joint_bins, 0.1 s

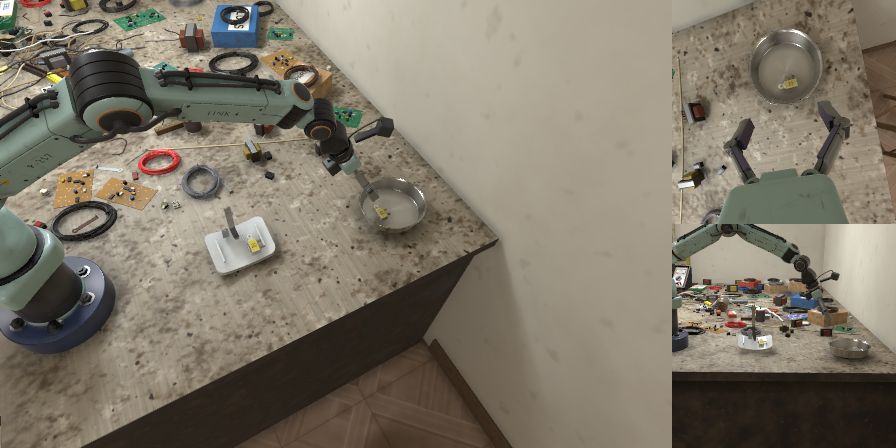R joints 67 55 27 71 19 27 -24, 356 -459 142, 34 -33 -88, -71 -71 0, 80. Camera -155 -532 681, 59 13 -80, 28 -96 5

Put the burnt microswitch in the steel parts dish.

done
